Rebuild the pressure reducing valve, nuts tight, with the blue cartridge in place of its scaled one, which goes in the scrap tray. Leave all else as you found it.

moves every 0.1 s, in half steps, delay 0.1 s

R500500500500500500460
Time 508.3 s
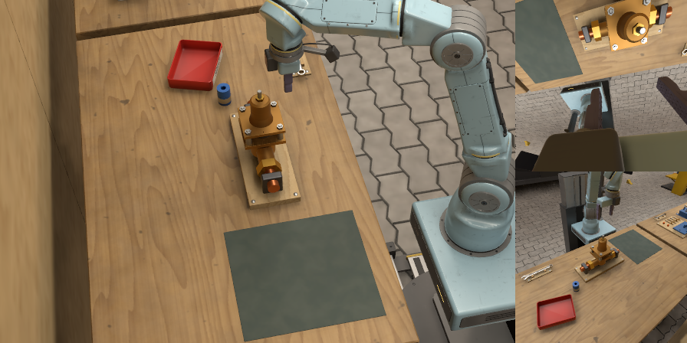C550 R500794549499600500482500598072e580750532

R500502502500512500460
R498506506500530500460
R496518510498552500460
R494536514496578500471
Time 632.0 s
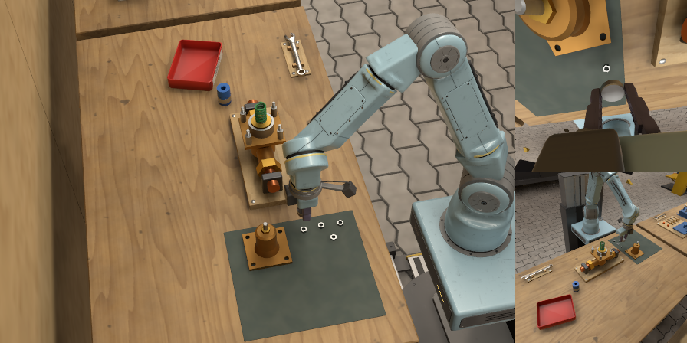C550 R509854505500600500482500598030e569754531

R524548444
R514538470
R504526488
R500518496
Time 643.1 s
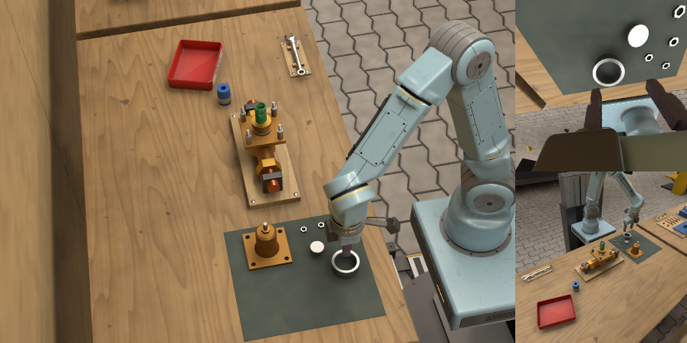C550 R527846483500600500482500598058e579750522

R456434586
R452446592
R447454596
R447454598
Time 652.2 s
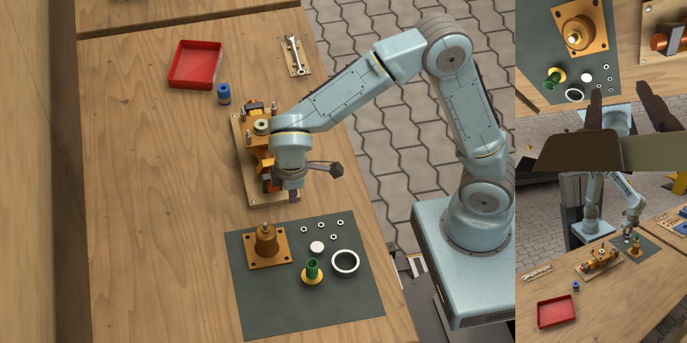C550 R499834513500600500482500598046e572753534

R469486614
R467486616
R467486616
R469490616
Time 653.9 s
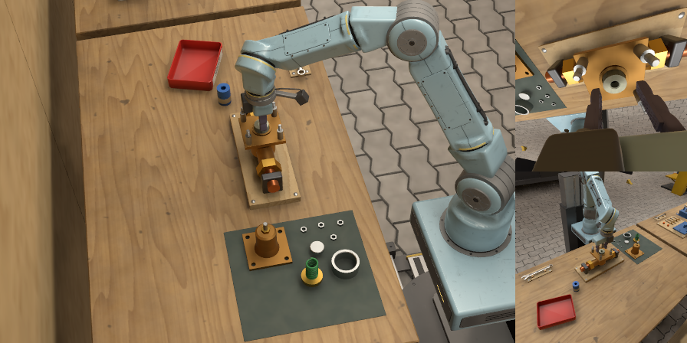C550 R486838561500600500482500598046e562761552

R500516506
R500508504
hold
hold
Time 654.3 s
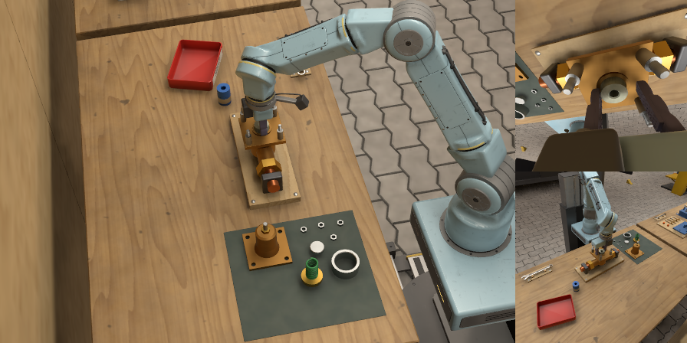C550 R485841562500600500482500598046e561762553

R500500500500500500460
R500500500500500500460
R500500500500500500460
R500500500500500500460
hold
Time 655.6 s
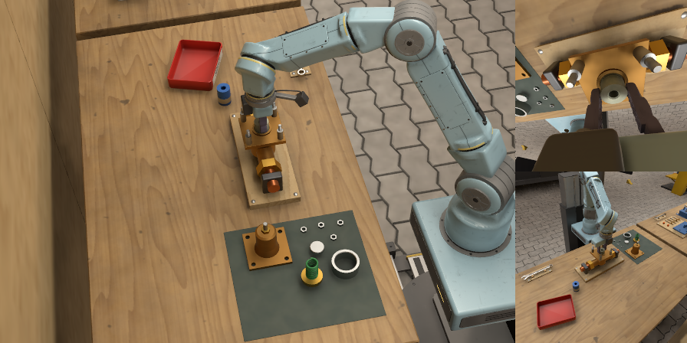C550 R485837562500600500482500598033e563761552

R500460500
R500456500
R500452500
R500442500
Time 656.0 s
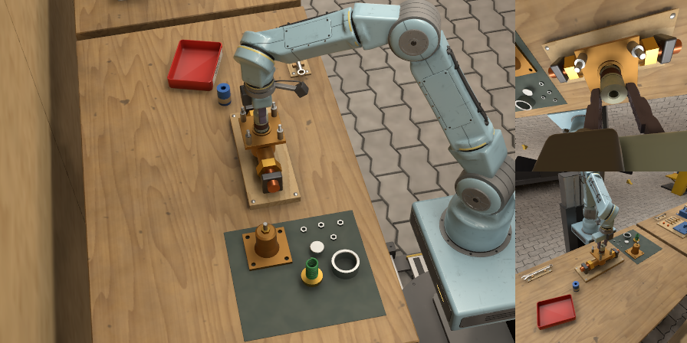C550 R485828562500600500482500598033e564759550

R500438500
R500452500
R500472500
R500488500
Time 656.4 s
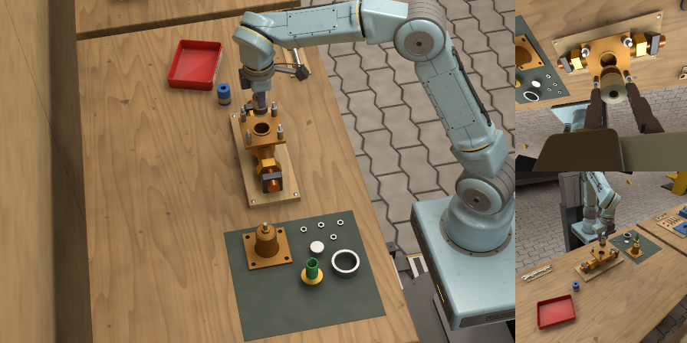C550 R485817562500600500482500598033e566758549

hold
hold
hold
B500499500
B500493500
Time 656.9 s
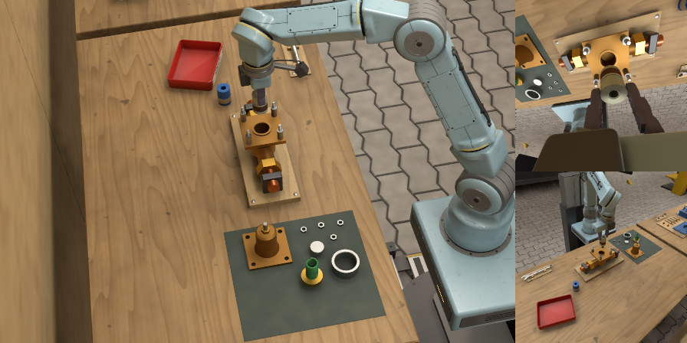C550 R485816561500600500482500598033e566758549

B500480500
B500466500
B500454500
B500447500
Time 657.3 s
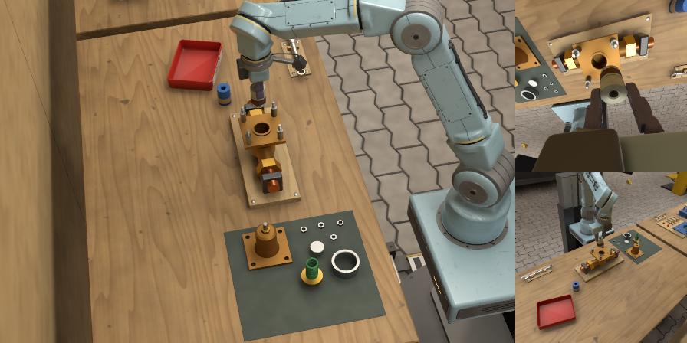C550 R484816572500600500482500598033e563758562

B500443500
B500443500
B500446500
B500453500
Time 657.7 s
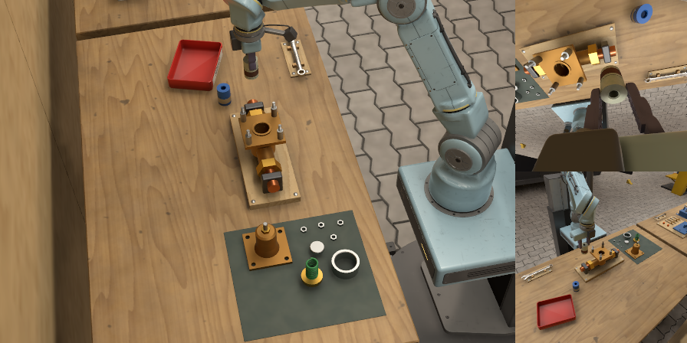C550 R479816596500600500482500598033e559758586

B500464500
B500478500
B500491500
hold
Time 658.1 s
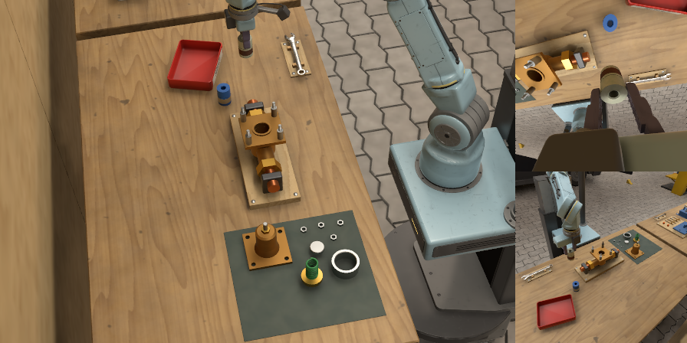C550 R477816610500600500482500598033e557758597

hold
hold
hold
hold
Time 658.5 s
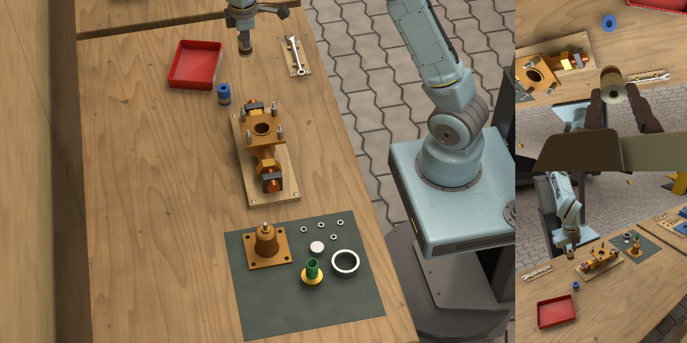C550 R477816610500600500482500598033e557758597

R484510510
R466522522
R444542538
R430558548
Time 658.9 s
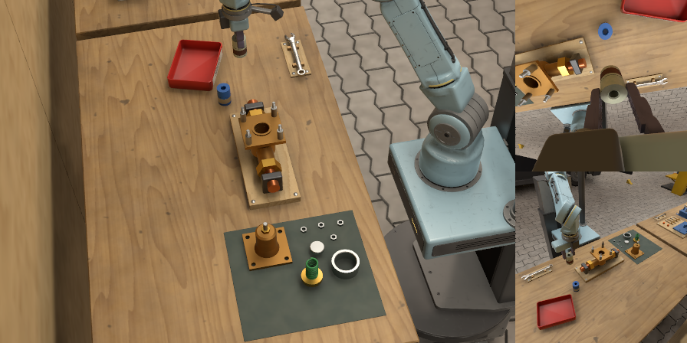C550 R470821614500600500482500598033e550763601

R422572554
R422574554
R422572552
R428570550
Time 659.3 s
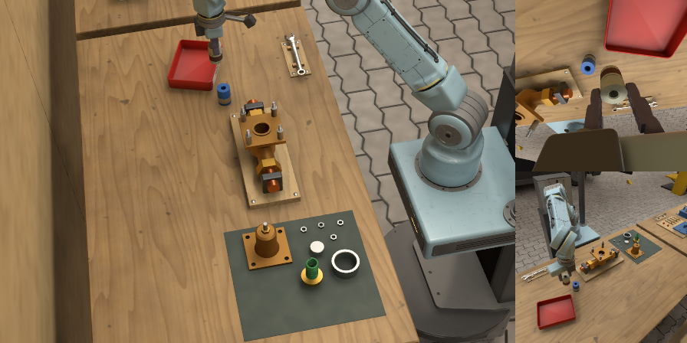C550 R453837626501600500482500598033e532781608

R448554536
R470532520
R486516510
R492510506
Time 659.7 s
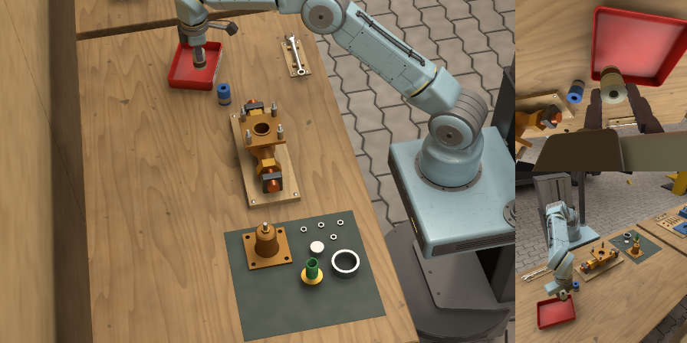C550 R445845631500600500482500598033e524792610

R496504502
R498502500
hold
hold
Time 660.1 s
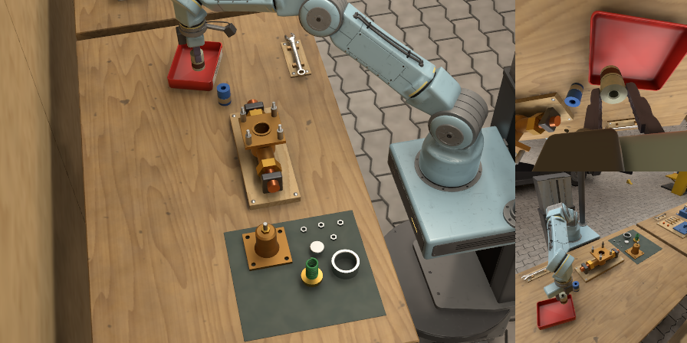C550 R444846632500600500482500598033e523794611

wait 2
R500520500
R500542500
R500548500
R500540500
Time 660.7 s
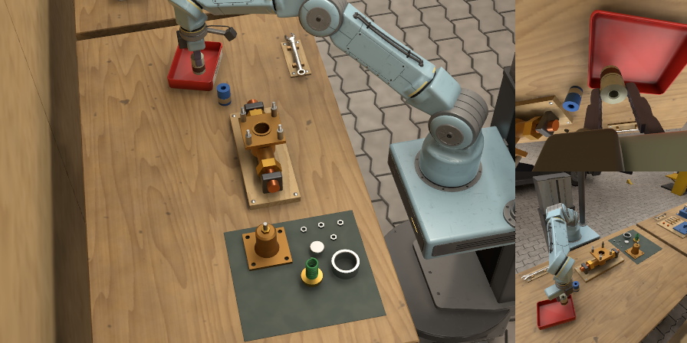C550 R444852632500600500482500598033e523795612

R500530500
R500520502
R502508502
hold
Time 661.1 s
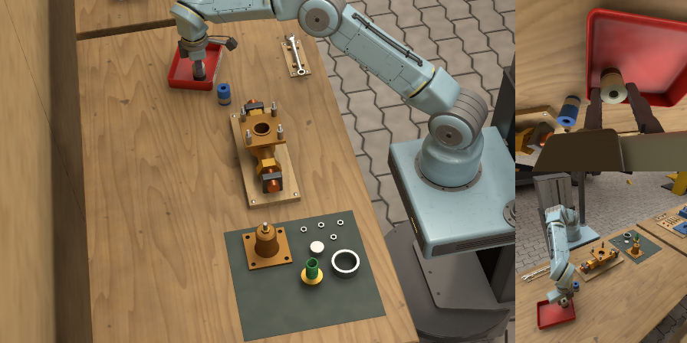C550 R444857632500600500482500598033e522795612

hold
hold
R500502500500500500513
hold
hold
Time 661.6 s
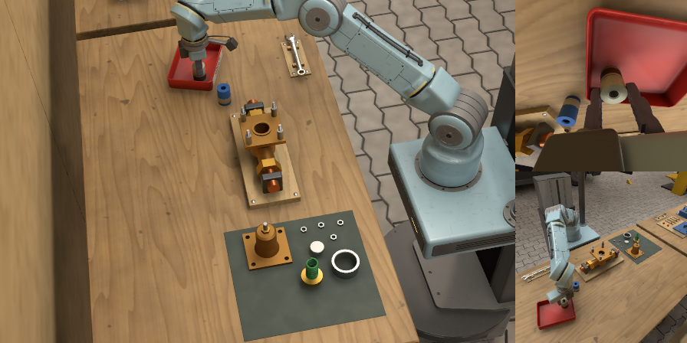C550 R444858632500600500482500598035e523795612

hold
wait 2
R502498498
R502494494
R504478492
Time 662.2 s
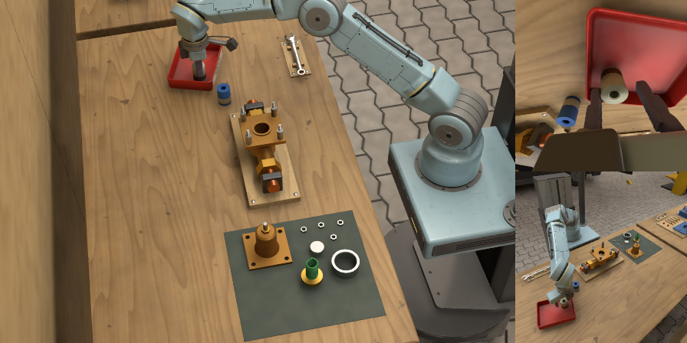C550 R444858631500600500482500598046e523794612

R510462486
R526460466
R544468442e546434484
R556484426e554428480
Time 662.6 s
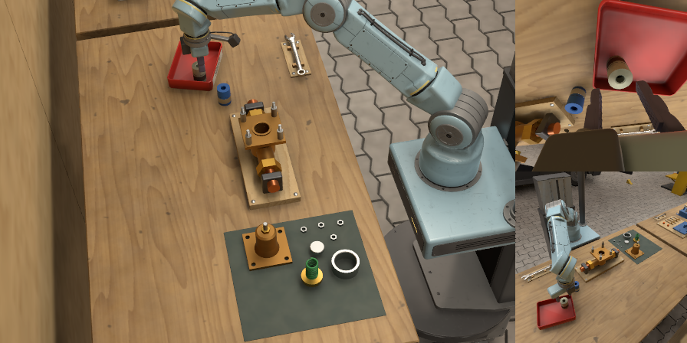C550 R448850626500600500482500598046e529785609

R558500424e548436476
R542512438
R526516464
R512516484
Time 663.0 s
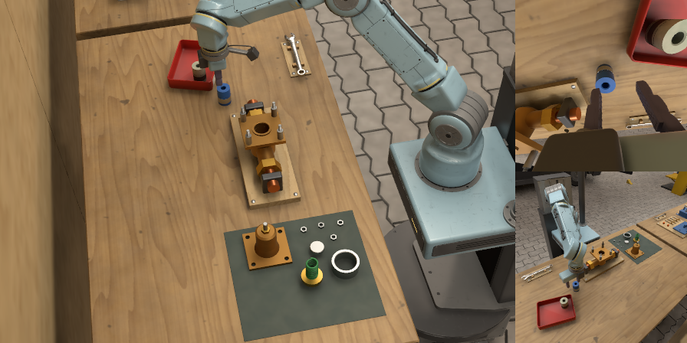C550 R459851612500600500482500598046e537775605

R504512494
R500508500
R500506500
hold
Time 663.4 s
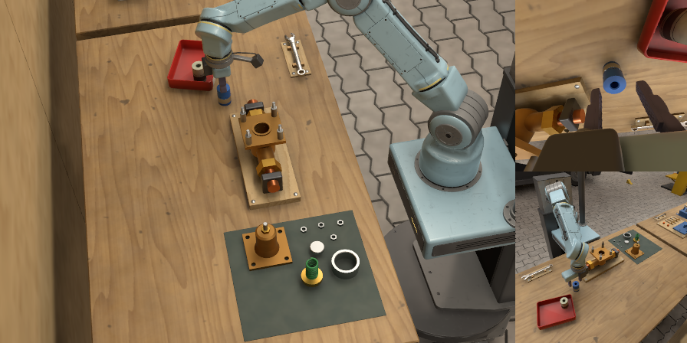C550 R460853610500600500482500598046e537775605

hold
hold
R502514502
R504526502
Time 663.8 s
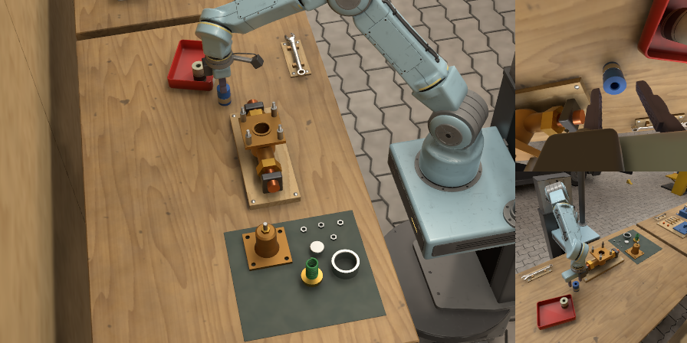C550 R460855610500600500482500598046e537775605

R504524504
R502516506
R500508504
hold
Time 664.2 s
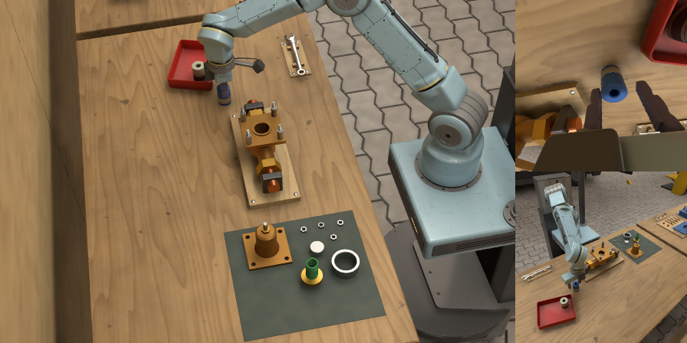C550 R461859611500600500482500598046e536776606

R500500500
R500500500500500500460
R500500500500500500460
R500500500500500500460
R500500500500500500467
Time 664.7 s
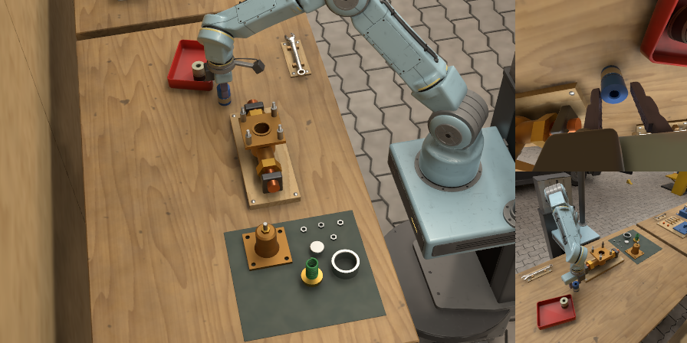C550 R461859611500600500482500598033e536776606

hold
hold
hold
hold
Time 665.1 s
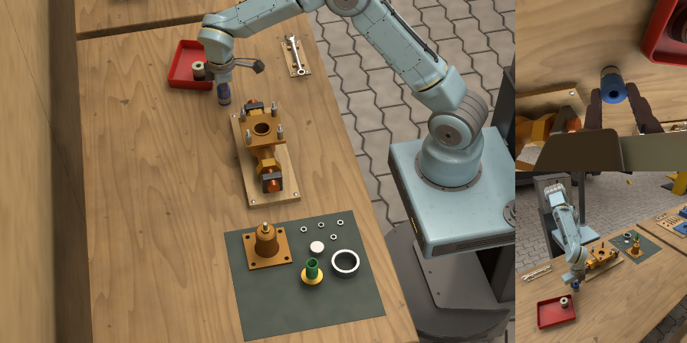C550 R461859611500600500482500598032e536776606

R500478498
R502452494
R510424478
R518408462
